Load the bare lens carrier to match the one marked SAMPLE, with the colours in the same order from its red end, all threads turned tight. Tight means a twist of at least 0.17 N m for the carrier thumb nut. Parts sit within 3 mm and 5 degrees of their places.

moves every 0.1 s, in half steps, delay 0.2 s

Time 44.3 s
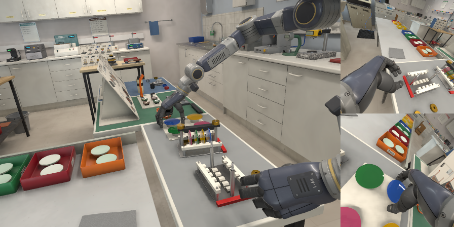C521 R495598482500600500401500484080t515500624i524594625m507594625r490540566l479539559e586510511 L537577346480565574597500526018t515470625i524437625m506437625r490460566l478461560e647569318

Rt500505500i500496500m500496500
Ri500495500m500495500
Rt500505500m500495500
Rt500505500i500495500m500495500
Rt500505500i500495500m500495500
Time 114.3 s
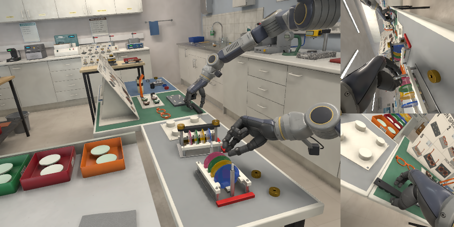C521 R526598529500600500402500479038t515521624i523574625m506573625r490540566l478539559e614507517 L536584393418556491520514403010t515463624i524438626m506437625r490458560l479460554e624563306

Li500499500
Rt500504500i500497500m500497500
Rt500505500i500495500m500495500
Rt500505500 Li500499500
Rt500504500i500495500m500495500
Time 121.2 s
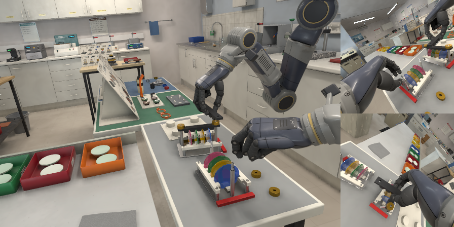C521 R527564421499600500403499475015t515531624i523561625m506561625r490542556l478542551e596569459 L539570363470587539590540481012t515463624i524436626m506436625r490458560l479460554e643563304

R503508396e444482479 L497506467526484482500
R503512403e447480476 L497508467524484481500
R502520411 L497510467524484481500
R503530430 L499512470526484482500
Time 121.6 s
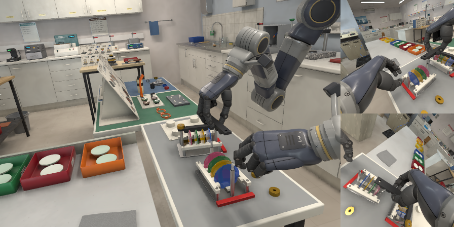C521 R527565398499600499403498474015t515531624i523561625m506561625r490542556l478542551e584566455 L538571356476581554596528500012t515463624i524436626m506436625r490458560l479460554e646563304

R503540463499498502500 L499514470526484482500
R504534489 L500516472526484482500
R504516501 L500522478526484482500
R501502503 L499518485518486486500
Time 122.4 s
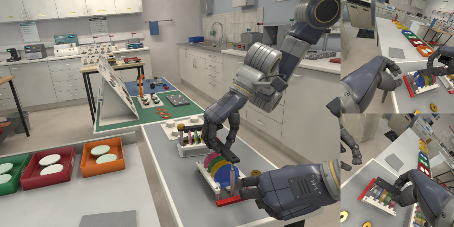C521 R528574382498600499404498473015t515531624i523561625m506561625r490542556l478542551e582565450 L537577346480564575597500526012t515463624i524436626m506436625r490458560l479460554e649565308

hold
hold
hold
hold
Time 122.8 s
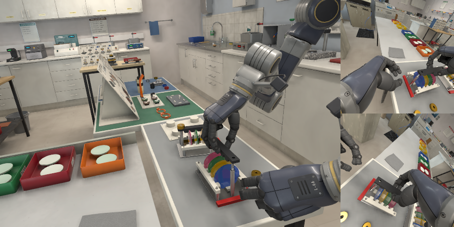C521 R528574382498600499404498473015t515531624i523561625m506561625r490542556l478542551e582565450 L537577346481564574597500526012t515463624i524436626m506436625r490458560l479460554e649565308

R500500504 L501500503
hold
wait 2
R502504501499502502500
R502506501497502503500
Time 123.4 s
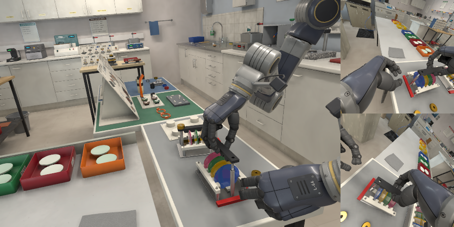C521 R527574383498600499404498473015t515531624i523561625m506561625r490542556l478542551e582566450 L537577346481564574597500526012t515463624i524436626m506436625r490458560l479460554e649565308

R502504501
R501500503499500502500
R501500503
hold
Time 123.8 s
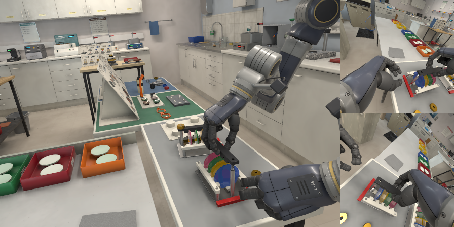C521 R527575382496600498403496474015t515531624i523561625m506561625r490542556l478542551e584566451 L537577346481564574597500526012t515463624i524436626m506436625r490458560l479460554e649565308

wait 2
R502500501
R502506501
R502510501
R501512503
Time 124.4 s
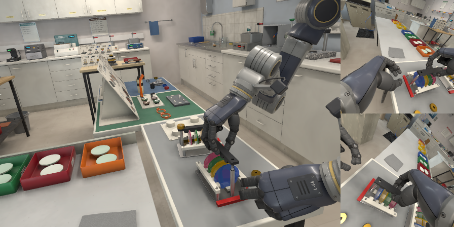C521 R527575382496600498403495474015t515531624i523561625m506561625r490542556l478542551e584567451 L537577346481564574597500526012t515463624i524436626m506436625r490458560l479460554e649565308

R501512503
R502510501
R502510501
R501512503t503517495i499490497r500501499
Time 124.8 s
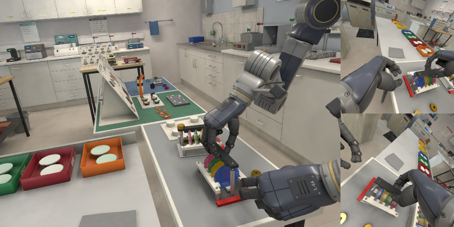C521 R527578382496600498403496474015t515531624i523561625m506561625r490542556l478542551e587568451 L537577346481564574597500526012t515463624i524436626m506436625r490458560l479460554e649565308

R501512503
hold
R504502501
hold
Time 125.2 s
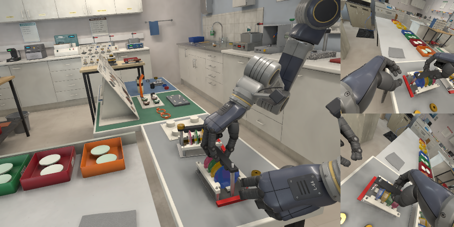C521 R527580383496600498403495474015t516531624i524561625m506561625r490543556l478542551e589568451 L537577346481564574597500526012t515463624i524436626m506436625r490458560l479460554e648565308

hold
Rt501509498i499495499m500496499
Rt500501500i500500501m500499500
Rt500499500i500502500m500501500
Rt500497500i500503500m500503500
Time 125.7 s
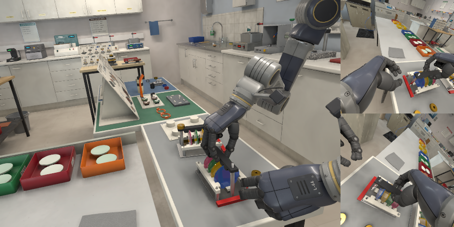C521 R527580383496600497404495474016t516531624i524561626m506561625r490543556l478542551e589568451 L537577346481564574597500526012t515463624i524436626m506436625r490458560l479460554e648565308

Rt500496500i500504499m500504500
Rt500493500i500507500m500508500r500499502l500499501
Rt500495500m500508500r500498506l500500503
Ri500504500m500507500r500499504l500499504
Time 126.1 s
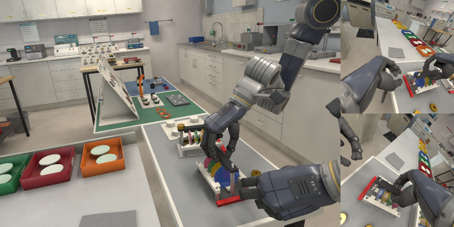C521 R527581382496600498404495474021t515528624i524564626m506564625r490543556l478542551e589568451 L537577346481564574597500526012t515463624i524436626m506436625r490458560l479460554e648565308

Rm500502500r500497504l501498506
Rm500499501r500499505
Rm500498500l500499502
Rr500501503l500500502
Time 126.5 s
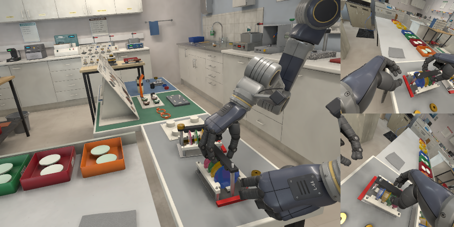C521 R527581383496600498403496474033t515523624i524570625m506572625r490540561l478540556e589568451 L537577346481564574597500526012t515463624i524436626m506436625r490458560l479460554e649565308

hold
Rr500500501
hold
Lt500501501i499497501
Lt500511502i499487502m499507494
Lt500528503i498473502m499519477r500500502l500500501
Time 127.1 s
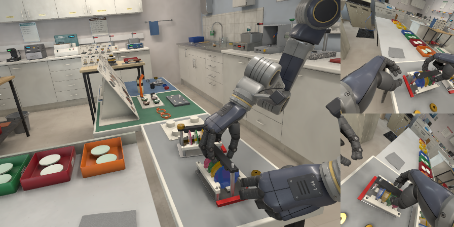C521 R527581383496600498403496474033t515523624i524570625m506570625r490540566l478540559e589568451 L537577346481564574597500526012t515463624i524436626m506436625r490458560l479460554e649565308

Lt501537500i496467498m500518462r500502503l500500502
Lt501537497i495473496m501510462r500501503l501502503
Lt500524496i494485496m501503474l501502503
Lt500513497m500500488r500500502l500501503
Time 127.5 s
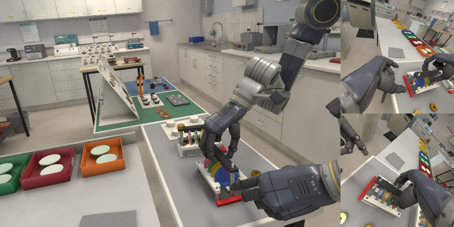C521 R527581383496600498403495474033t515523624i524570625m506570625r490540566l478540559e589568451 L537577346481564574597500526056t515500626i519401626m506456587r490459562l479460556e648565308

Lm500501494r500500502
Lr500500502
R502484501t500497500i500504500m500504500 Lr500500502
R502456501
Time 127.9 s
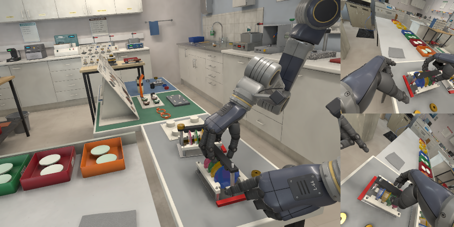C521 R527581383496600498403496474033t515523624i524570625m506570625r490540566l478540559e589568451 L537577346481564574597500526071t515512623i516395624m506456575r490459564l479462559e648565308

R518440492500494500500t500497500e454480498
R549444478501482498500e460484493
R574464468503474499500e481492488
R588488460503470499500
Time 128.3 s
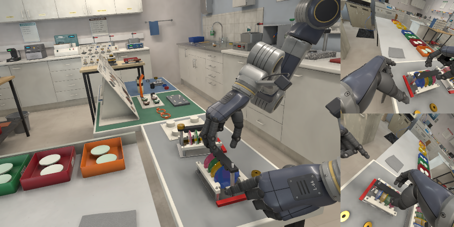C521 R530571381496600498404495471039t515520624i524574625m506574625r490540566l478540559e583566450 L537577346481564574597500526071t515512623i516395624m506457574r490459566l479461559e649565308

R588514459501470496500
R579540461501470496500
R563560470501472498500
R543574482501474498500
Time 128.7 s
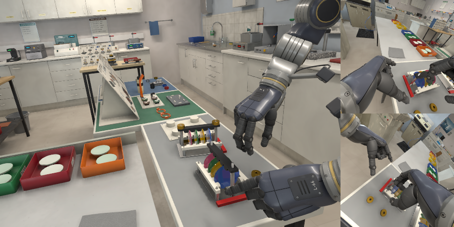C521 R551573371498600499415498447040t515520624i524574625m506574625r490540566l478540559e586568448 L537577346481564574597500525071t515512623i516395624m506457574r490459566l479461559e649565308

R527572491501478498500
R514560497501482498500
R505538498500488500500e542506501
R502516501
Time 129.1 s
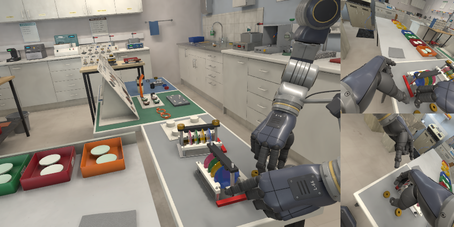C521 R557588368500600500425500433040t515520624i524574625m506574625r490540566l478540559e605572450 L537577346481564574597500525071t515512623i516395624m506457574r490459566l479461559e648565308

hold
R502498501500500500500
R502498501
L501498503
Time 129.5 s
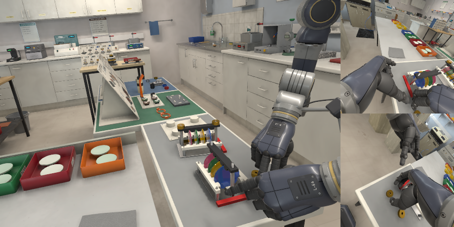C521 R557590368500600500427500432040t515520624i524574625m506574625r490540566l478540559e607573450 L537577346481564574597500526071t515512623i516395624m506457574r490459566l479461559e648565308

hold
hold
R501516503
R501534503
R502540501
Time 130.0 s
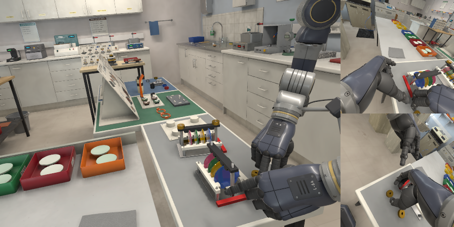C521 R557590368500600500427500432040t515520624i524574625m506574625r490540566l478540559e609573449 L537577346481564574597500526071t515512623i516395624m506457574r490459566l479461559e648565308

R502536501500500500500
R501522503
hold
hold
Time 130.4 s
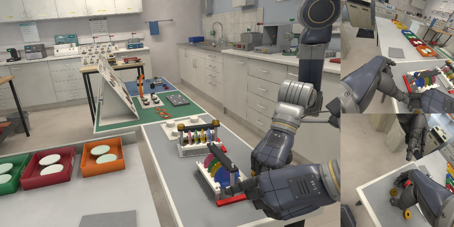C521 R557599368500600500427500432040t515519624i524574625m506574625r490540566l478540559e620573446 L537577346481564574597500525071t515512623i516395624m506457574r490459566l479461559e648565308

Rt500505500i500496500m500496500
Rt500506500i500495500
Ri500495500m500496500
Rt499506500i500495500m500496500
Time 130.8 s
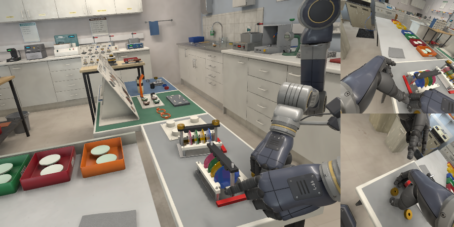C521 R557599368500600500427500432036t516521625i524571625m506571625r490540566l478540559e620573446 L537577346481564574597500526071t515512623i516395624m506457574r490459566l479461559e648565308

Rt499506500i500495500m500496500
Ri500495500m500496500
Rt500507499i500494500m500496500
Rt500508499i500495500m500496500
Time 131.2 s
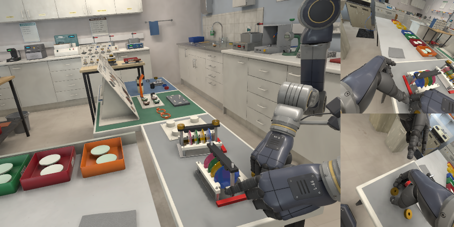C521 R557599368500600500427500432027t515524625i524565625m506567625r490540566l478540559e619573446 L537577346481564574597500526071t515512623i516395624m506457574r490459566l479461559e648565308

Ri500494500m500496500
Rt500501500i500498500m500496501
Ri499499499m500496500
Rm500495500
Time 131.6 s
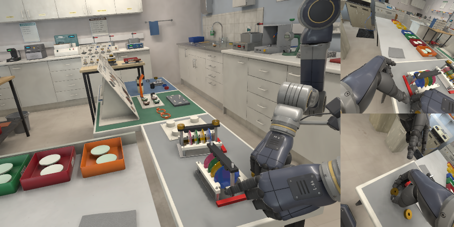C521 R557599368500600500427500432019t515527625i524561626m506562625r490540566l478540559e619573446 L537577346481564574597500526071t515512623i516395624m506457574r490459566l479461559e648565308

Rt500505499i499496499m500499499
Rt501511497i499493498m500497498r500500499l501500499
Rt501516496i499491498m500495497r500500497l501500497
Rt501517495m500494497
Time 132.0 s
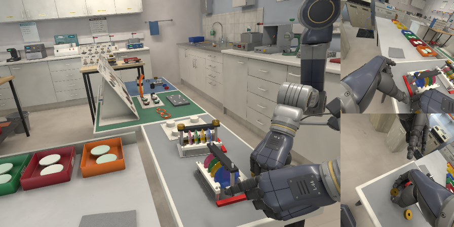C521 R557599368500600500427500432018t515527625i524561625m506560625r490540566l479540559e619573446 L537577346481564574597500526071t515512623i516395624m506457574r490459566l479461559e648565308

Ri499491498r500500497
Rr500500497l500500498
Rt502516496l500500498
Rr500500497l500501498
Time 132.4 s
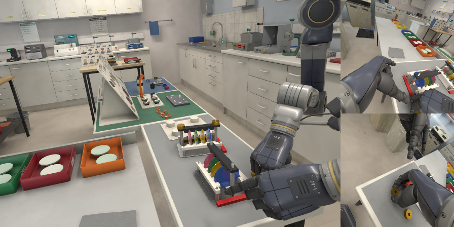C521 R557599368500600500427500432017t514528624i524559626m506560625r490540562l479540556e620573446 L537577346481564574597500526071t515512623i516395624m506457574r490459566l479461559e648565308

hold
R502498501500498500500t503516496r500501497l500501498
R502476501500490500500
R500454500500482500500
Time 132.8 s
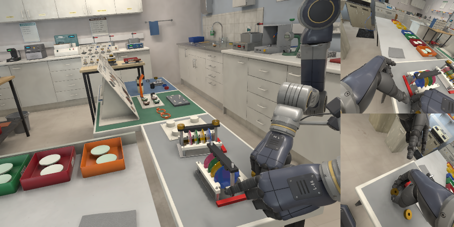C521 R557599368500600500427500431017t514528624i525560626m506560625r491540559l479541554e620573446 L537577346481564574597500526071t515512623i516395624m506457574r490459566l479461559e648565308

R495444502500474500500r499501499l500501498
R490444503500468500500
R484446503500464500500
R480448501501462498500i498491497r500501499
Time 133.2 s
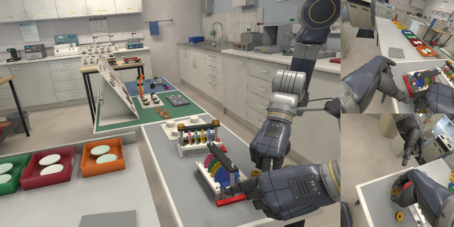C521 R556588368499600500441500419017t515528624i525560626m506560625r490541557l478542551e601571452 L537577346481564574597500526071t515512623i516395624m506457574r490459566l479461559e648565308

R474452501499462497500
R470456501498464499500 L502500505
R465458502500464500500e423458512 L498510523
R461460500500464500500e426454509 L491520541
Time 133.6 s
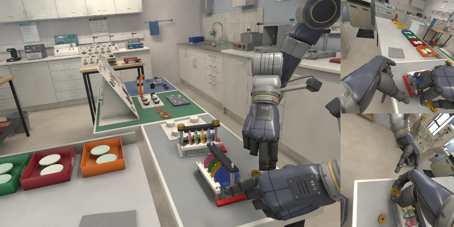C521 R550577368500600500467500406017t515528624i525560626m506560625r490542556l478542551e581564455 L537577346481564574597500526071t515512623i516395624m506457574r490459566l479461559e648565309

R459466502498464499500e435456503 L487532557497500501500
R454472502498464499500 L485540563
R452480501498464499500 L486540559
R453490499500466500500 L491536548
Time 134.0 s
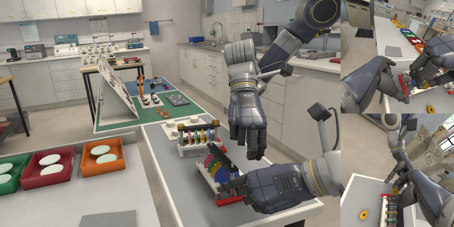C521 R540570368500600500495500400017t515528624i525560626m506560625r490542556l478542551e566554456 L534584358480564574597500525071t515512623i516395624m506457574r490459566l479461559e646568315

R466510500499472502500 L494530538
R481528499497480501500 L495524530
R493522502 L498520523
R499506502500498500500 L500516517
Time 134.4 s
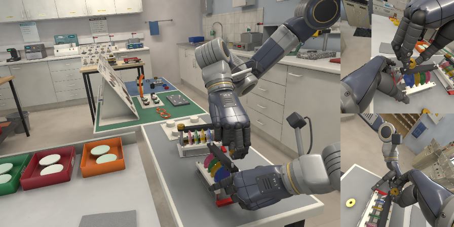C521 R532572368500600499517499401017t515528624i525560626m506560625r490542556l478542551e560550454 L531591367480564574597500525071t515512623i516395624m506457574r490459566l479461559e644570321

L500508511
hold
hold
Rt503516495m500494498r500501500
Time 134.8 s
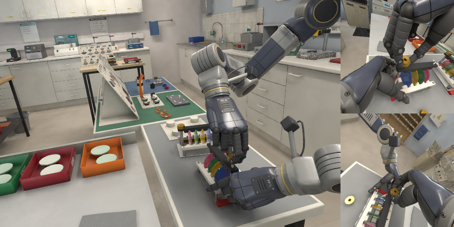C521 R531572368500600499518499402017t515528624i525560626m506560625r490542556l478542551e560550454 L531593369480565574597500526071t515512623i516395624m506457574r490459566l479461559e643571322

R504500501
hold
Lt500495501i500505501
hold
Lt500495501i500501500
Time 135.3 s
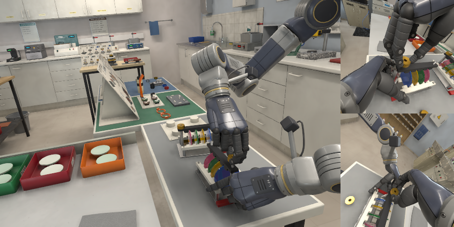C521 R532573368500600499518499402017t515529624i525560626m506560625r490543556l478542551e561550454 L531593369480565574597500526071t515512623i516396624m506457574r490459566l479461559e643571322

Li499500500
Rt503515496i497490496 Lt500489502i499508502m500500499r500500499l500499500
Lt500477503i500520503m500500497r500500497l501499498
Lt501466502i501534503m500500497
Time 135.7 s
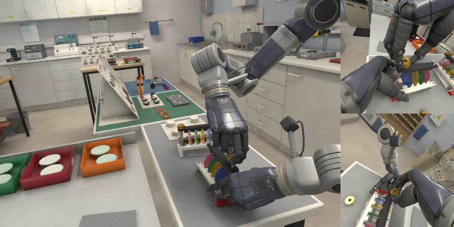C521 R531573368500600499518499402017t515529624i525560626m506560625r490543556l478542551e561550454 L531593369480565574597500526065t515508624i516399625m506457574r490459566l479461559e643571322

Lt501464501i501536502m500500497r500500497l501500497
Lt501464500i501536501m500500497r500500497
Lm500500497l500500498
Lm500500497r500500497l500500498
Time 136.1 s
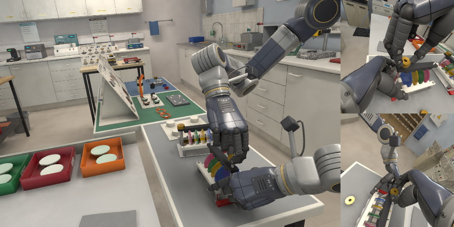C521 R532573368500600499518499402017t517528624i524560626m506560625r490543556l478542551e561550454 L531593369480564574597501526061t515505625i516401626m506457571r490459563l479460557e643571322

Rt500515496m499495498 Lm500500497l500499498
hold
Lm500500497r500499497l500499498
hold
R500500500501500498500
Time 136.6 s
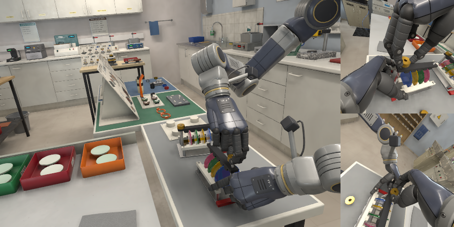C521 R531573368500600499518499402017t515528624i524560626m506560625r490543556l478542551e561550454 L531593369480565574597500526060t515504625i516402626m506457566r490459559l479460554e643571322

R496504499500500496500 Lm500499498r500499498l500499499
R496508499500498496500
R501510498
R502510501501500498500
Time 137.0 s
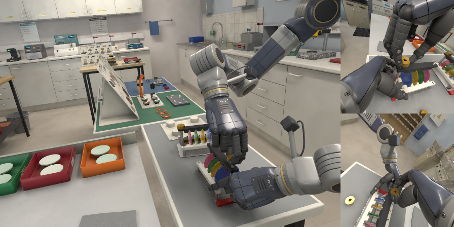C521 R531573368502600499518499402017t515528624i524560626m505560625r490543556l478542551e560550454 L531593369480565574597500526060t515504625i516401626m506456564r490458557l478459552e643571322

R502510501
R502510501
hold
hold
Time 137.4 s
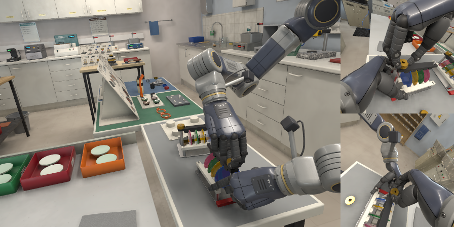C521 R531575368504600500518499402017t515528624i524560626m505560625r490543556l478542551e561550453 L531593369480565574597501526061t515504625i516401626m506456563r490458556l478458551e643571322

R500502500500514504500
R500502500502532507500
R500502500500558504500
R499504502501580503500
